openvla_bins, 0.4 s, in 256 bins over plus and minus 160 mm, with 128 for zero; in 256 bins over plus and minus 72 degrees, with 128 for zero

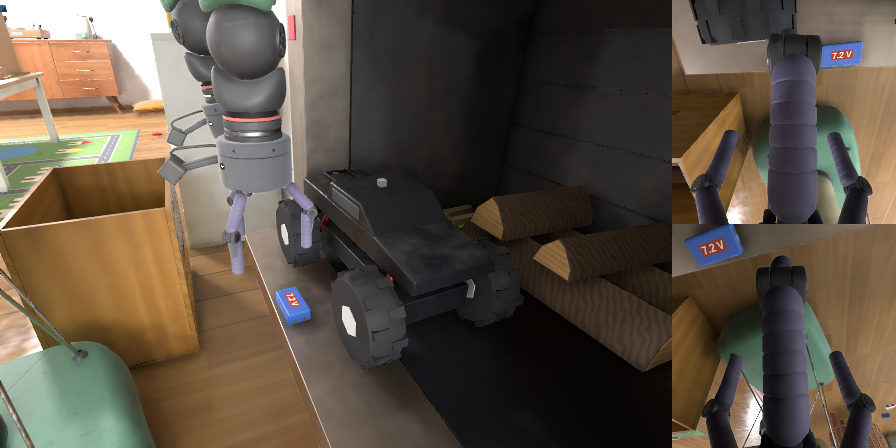R -95 33 491, -1 91 42, 67 32 -67, 100. L -136 -73 655, 21 83 51, 72 22 -65, 102. Camera 426, 0 -90 -44

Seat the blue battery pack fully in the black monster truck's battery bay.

137 111 56 130 84 106 255 150 198 121 130 125 115 255
